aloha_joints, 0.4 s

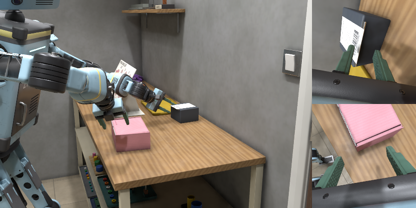R joints 107 37 -112 117 74 -35 -7, 424 -34 142, 16 57 -81, 98 -1 19, 84. L joints 62 47 -64 82 4 -54 -9, 651 416 77, 78 35 -53, -48 -21 -85, 38. Torso joints 482. Base. Camera 609 -1305 572, -2 96 -27, 100 1 -2
[1.080, 0.814, -1.111, 1.429, 0.062, -0.950, -0.162, 0.34, 1.867, 0.649, -1.958, 2.036, 1.286, -0.606, -0.131, 0.76, 0.482, 0.000, 0.000, 0.000]

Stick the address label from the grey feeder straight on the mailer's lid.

[0.967, 0.785, -1.077, 1.427, -0.398, -0.940, 0.119, 0.25, 1.866, 0.649, -1.958, 2.035, 1.286, -0.606, -0.131, 0.76, 0.482, 0.000, 0.000, 0.000]
